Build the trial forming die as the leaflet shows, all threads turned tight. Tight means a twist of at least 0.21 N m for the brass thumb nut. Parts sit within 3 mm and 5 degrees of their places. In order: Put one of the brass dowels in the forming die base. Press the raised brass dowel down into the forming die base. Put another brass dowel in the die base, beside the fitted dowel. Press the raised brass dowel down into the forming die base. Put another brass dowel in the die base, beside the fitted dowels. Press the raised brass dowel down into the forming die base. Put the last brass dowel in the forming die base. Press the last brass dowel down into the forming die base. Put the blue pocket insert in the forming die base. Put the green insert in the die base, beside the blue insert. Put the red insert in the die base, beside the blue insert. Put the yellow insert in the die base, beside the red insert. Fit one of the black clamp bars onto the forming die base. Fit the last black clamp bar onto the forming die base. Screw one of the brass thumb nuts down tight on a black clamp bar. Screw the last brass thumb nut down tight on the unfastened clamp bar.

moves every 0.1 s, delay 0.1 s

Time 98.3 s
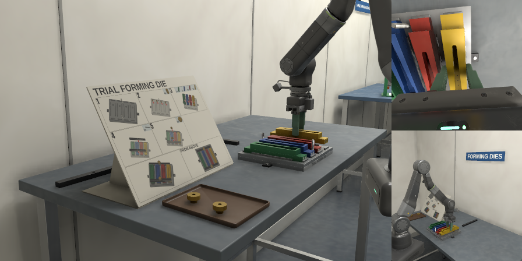C512 R588575586500600500560500580035e614441540

R500506499
R500506499
R501506499500499500500
R501505500
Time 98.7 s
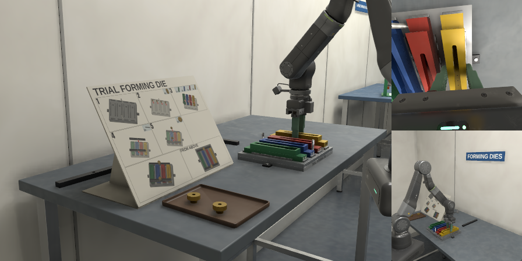C512 R587578586500600500560500580035e613442542

R501503499
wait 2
R501500498500500500510
R501499498500500500509
hold
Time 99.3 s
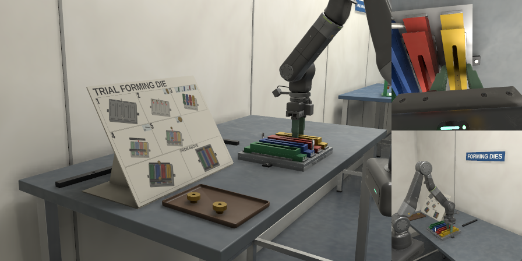C512 R587579587500600500559500580035e612443543

hold
R500499499
hold
hold
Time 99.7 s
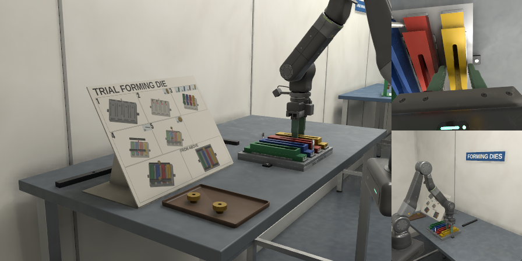C512 R587579586500600500559500580044e612443543

hold
R499489500
R494479503
R478479511
R460484520
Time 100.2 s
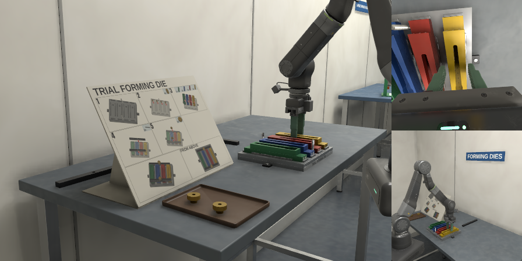C512 R586575587500600500559500580044e614441541

R448490526500499500500
R444494528500499500496
R442497529
R442499529500500501493
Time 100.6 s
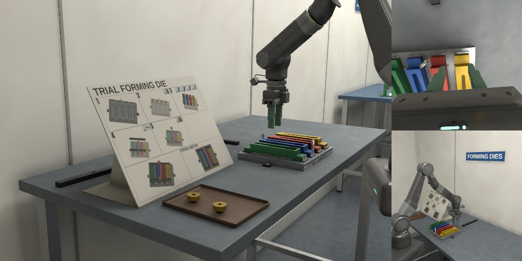C512 R563570599501600500559500581042e601449547

R443501529500499501500
R443502528
R443505528
R444507528
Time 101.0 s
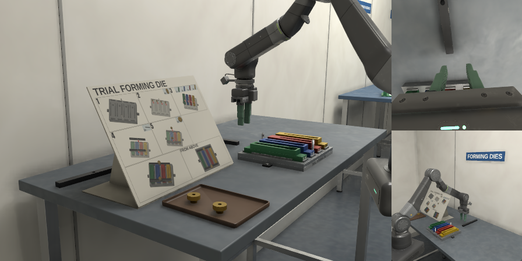C512 R538571612501600499558500582037e587463556

R448510527501499501500
R454512523
R467514516
R481514509
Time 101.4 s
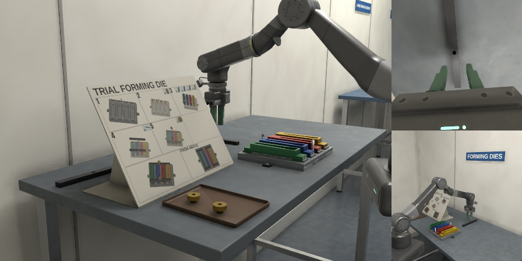C512 R516576624500600500557500582037e574481563

R492508504
hold
hold
R501499499
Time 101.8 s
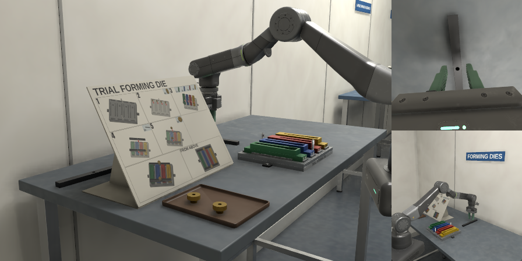C512 R513579625500600500557500582037e572485563

R501499499
R503496498
R505494496
R507505495
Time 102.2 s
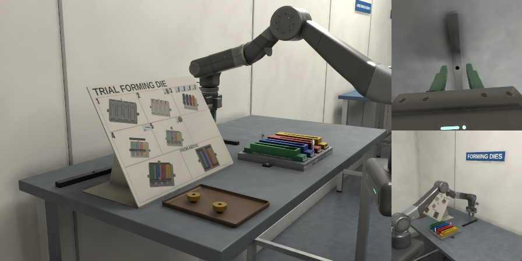C512 R514578625500600500557500582037e573483563

R508520495
R506526496
R503521497
R501511498
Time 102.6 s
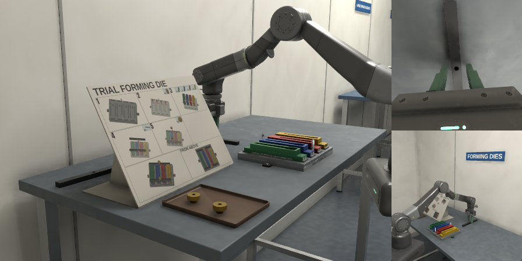C512 R516586624500600500557500582037e573484564

hold
hold
R501499499500500500462
hold
hold
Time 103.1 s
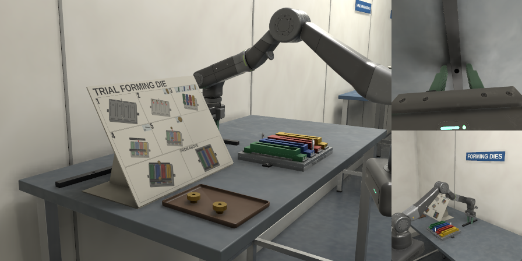C512 R516588624500600500557500582037e572486564

hold
hold
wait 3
R503487496500497500500
R507476492500493500500
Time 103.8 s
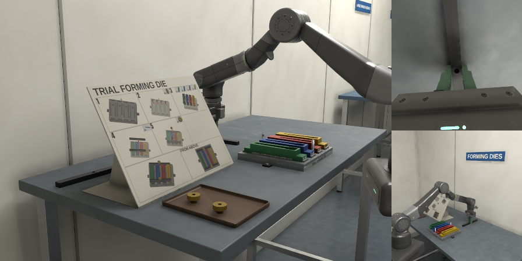C512 R516587623500600500556500583020e573484563

R515467484500484500500
R524466476500475500500
R528470471500471500500
R529477469500470500500
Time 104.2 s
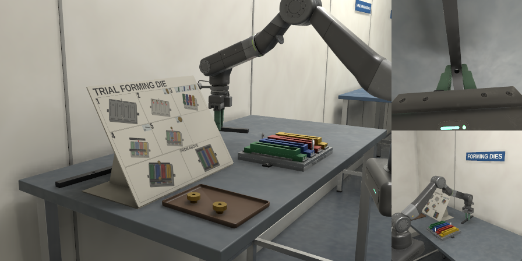C512 R523575616499600500531500595020e578473559

R529483470500469499500
R529486470500469499500
R529488470500469500500
R530490470500469500500
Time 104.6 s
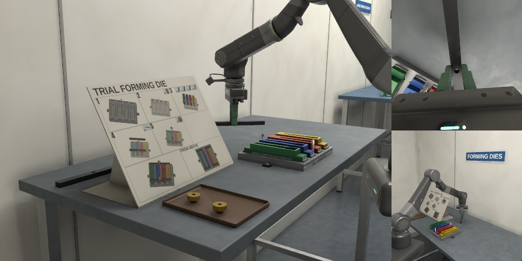C512 R536569603500600500486500599020e588459550

R530493470500469500500
R529495470500469500500
R529498470500469500500
R529501471500471499500
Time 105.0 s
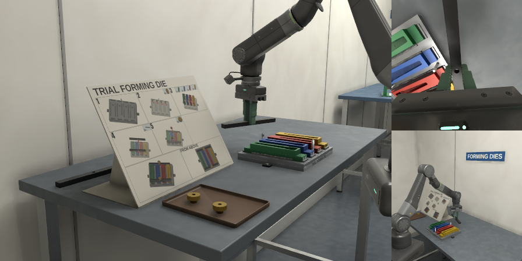C512 R548566590499600500442499582020e598449541

R523506477500477499500
R515509484500484500500
R508507492500492500500
hold
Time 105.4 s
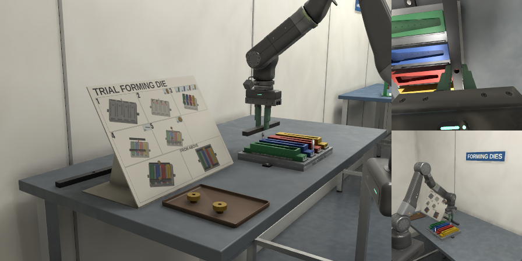C512 R557570581500600500420500560020e603445536

hold
R500499499500500500500
hold
R501500500
R501501500
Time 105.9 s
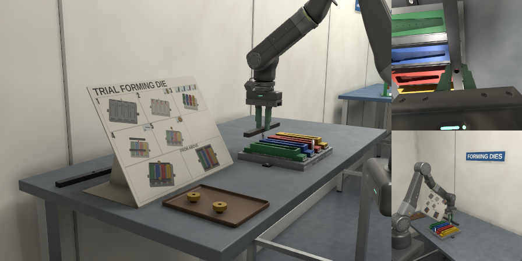C512 R556570581500600500420500560020e602445536

R501502500
R501503499
R501504499
R501504499
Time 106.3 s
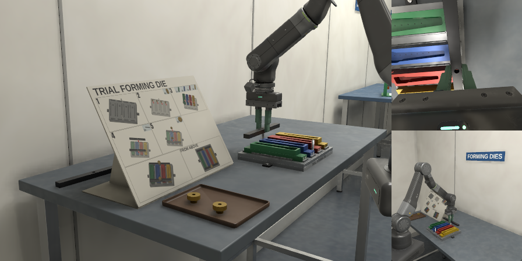C512 R557572582500600500420500560020e601445537

R500505499
R500504499
R500503499
R500504499
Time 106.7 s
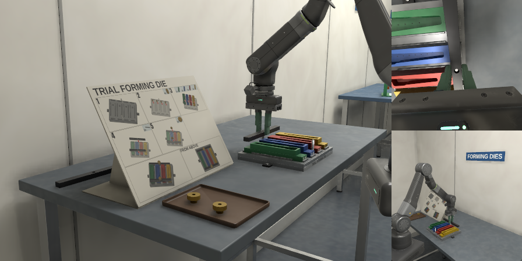C512 R557574582500600500420500560020e600446538

R500504499
R500504499
R500504499
R500504499
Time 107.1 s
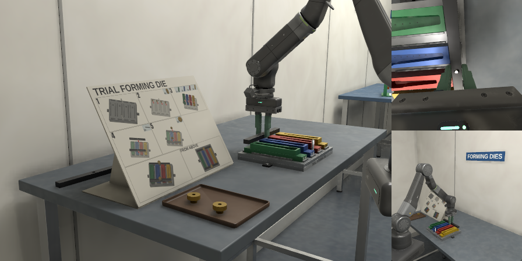C512 R557576582500600500420500560020e599447538

R500504499
R500504499
R500504499
R500503499
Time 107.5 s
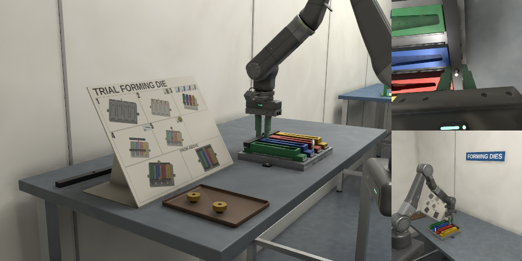C512 R557578582500600500420500560020e597448539

R500502499
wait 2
R500500499500500500510
R500499499500500500509
hold
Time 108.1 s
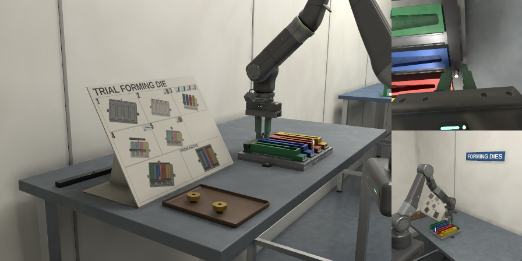C512 R557579582500600500420500560020e597449540

hold
hold
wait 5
R502500500
hold
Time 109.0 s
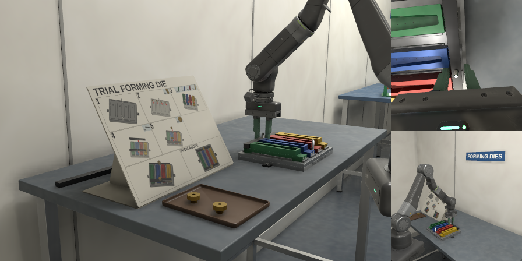C512 R556579582500600500420500560029e597449539

hold
hold
R501489498
R500477495
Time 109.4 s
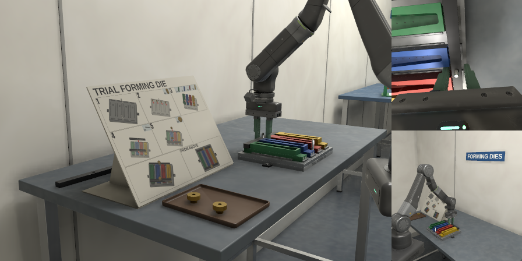C512 R557579582500600500420500560029e597449540

R496469484
R492468470
R488471457
R486476448
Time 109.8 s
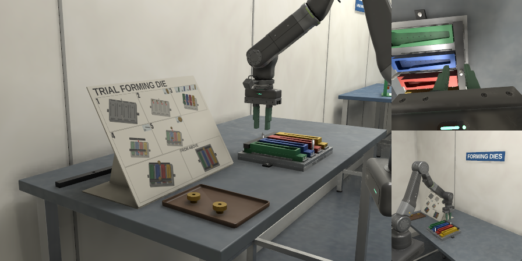C512 R554566573500600500420500560029e604443532

R485482444
R484485443
R484488443
R484491443
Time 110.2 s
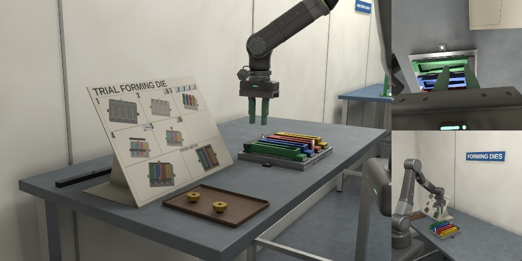C512 R546558546500600500420500560029e609438517

R484493443
R483494442
R483496442
R484499443
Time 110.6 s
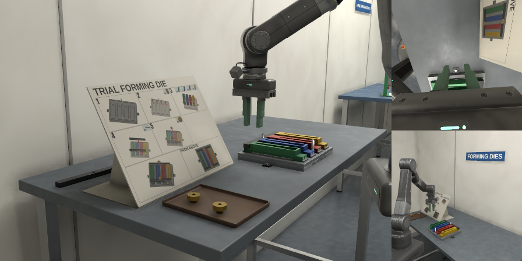C512 R538556521500600501420500560029e609438508

R485503447
R487505454
R491508467
R494509480
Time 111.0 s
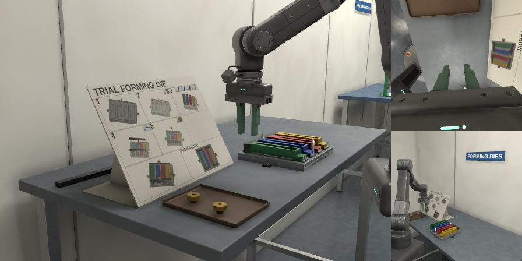C512 R533558502500600501420500560029e604440500

R497507491
hold
hold
hold
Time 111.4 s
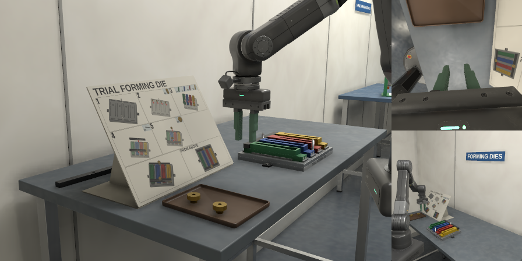C512 R531559499500600500420500560029e603441499

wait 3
R501499501
hold
hold
R501500501
hold
B499502498
B498505495
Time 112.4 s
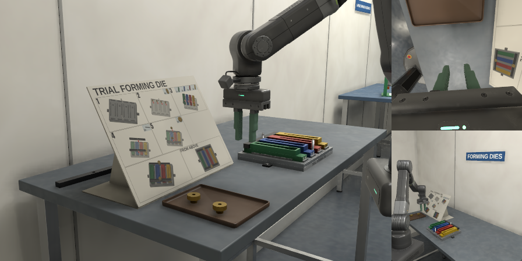C512 R531560500500600500420500560029e603441499

B497509492
B496513488
B495517484
B494521481
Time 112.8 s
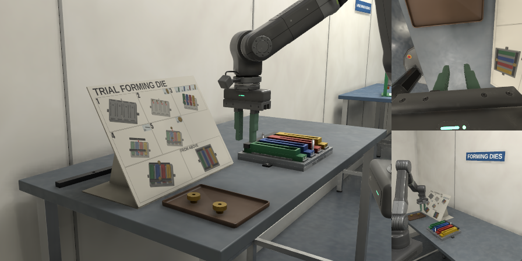C512 R532560499500600500422500562029e603441497

B493525478
B492528474
B492531471
B491534468
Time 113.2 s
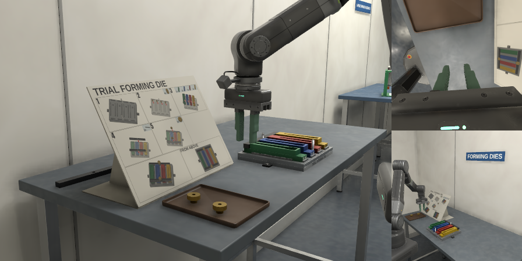C512 R532560497500600500427500568029e602441488

B489538465
B488542462
B488545459
R501499499 B488548456
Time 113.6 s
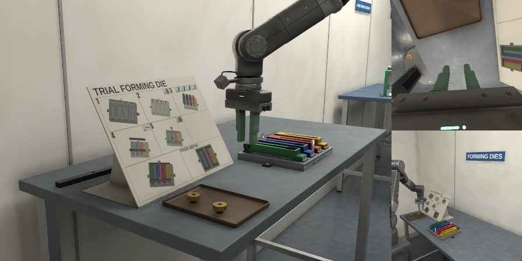C512 R532560493500600500435500576029e600441477

B487551453
B486553451
B485556448
B485558446
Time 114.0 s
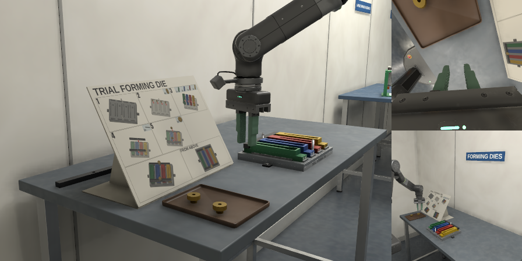C512 R531559489500600500447500585029e597441463

B484561444
B484563443
B484565440
B483567439
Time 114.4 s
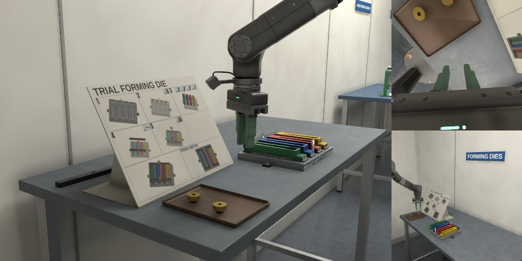C512 R529559484500600500463500593029e589441447

B483569437
B483570436
B483571435
B482572434
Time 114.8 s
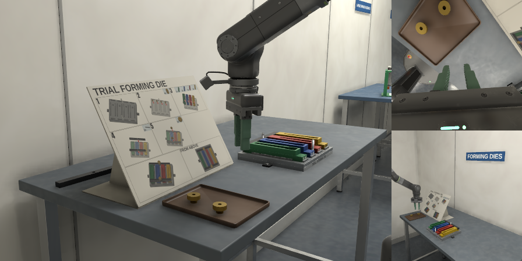C512 R526559480500600500481500598029e578441431

B482573433
B482573432
B482574432
B482574432
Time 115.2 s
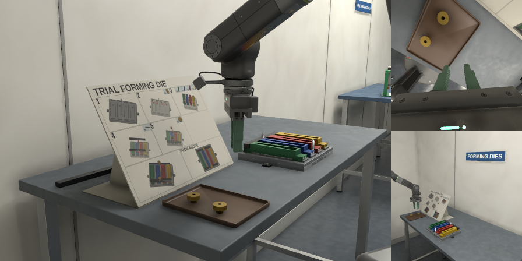C512 R522559475500600500501500600029e563441417

B482575432
B482574432
B482574432
B482573433
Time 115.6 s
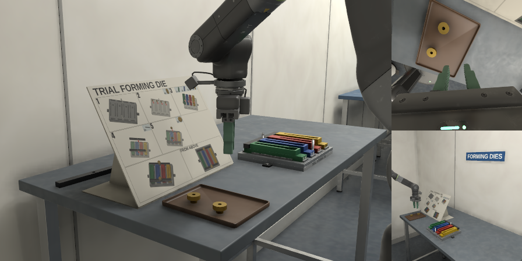C512 R517559472500600500522500598029e546441407

B482573434
B482571434
B483570435
B483569437
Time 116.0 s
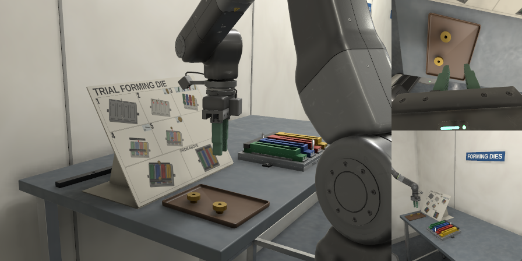C512 R512559469500600500541500591029e527441400

B483568439
B483566440
B484563441
B485561443
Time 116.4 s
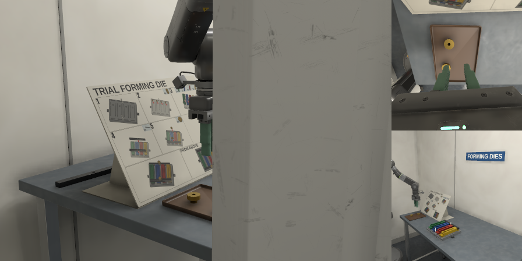C512 R507559468500600500557500582029e509441397

B485559446
B485557448
B485554450
B486552452
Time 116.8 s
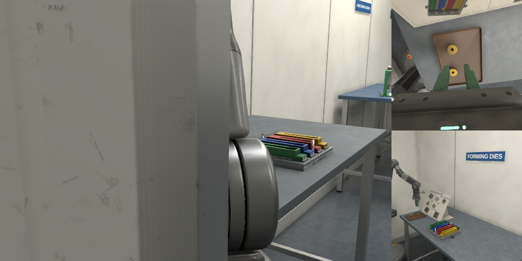C512 R502559468500600500569500572029e493441398

B487549455
B488546458
B489542461
B490539464
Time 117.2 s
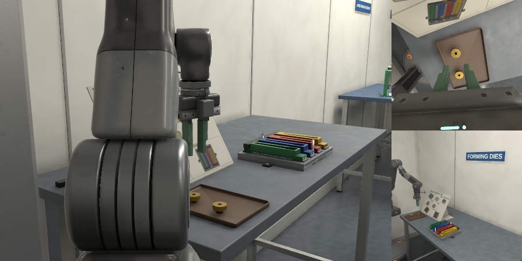C512 R498559469500600500578500563029e480441400

B490536467
B491532470
B492529473
B493525477
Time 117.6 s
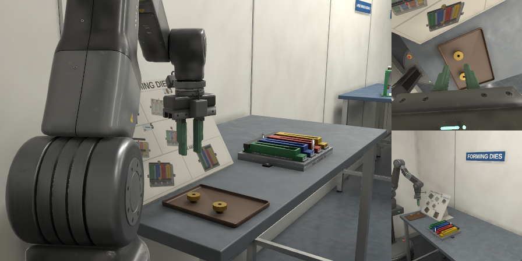C512 R496559469500600500583500555029e471441403

B493522480
B494518483
B496514487
B497510491
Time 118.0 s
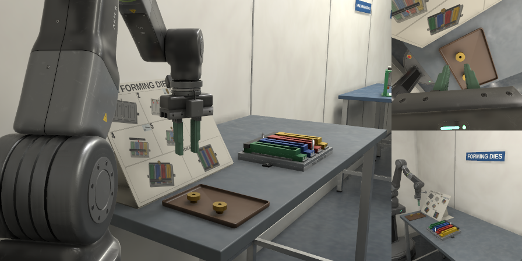C512 R494559469500600500586500551029e466441404

B498506494
hold
hold
hold
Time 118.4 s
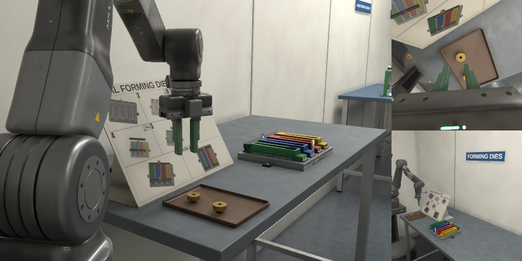C512 R494559469500600500587500550029e466441405

R490497492500502500500
R478496485500504500500
R462501478500507500500
R451508474500509500500
